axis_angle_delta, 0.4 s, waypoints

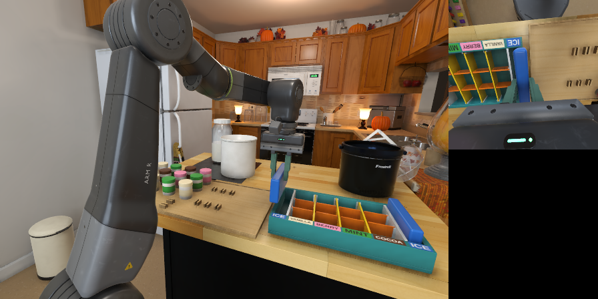R 537 59 134, -1 1 -100, -52 85 1, 24. Base. Camera 66 -331 337, 56 80 -22, 82 -57 2

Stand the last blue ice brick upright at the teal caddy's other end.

position: 1.2 -1.6 -1.8; rotation: -0.63 -0.77 -0.03 0.3; gripper: 1.6
base: 0.0 0.0 0.0
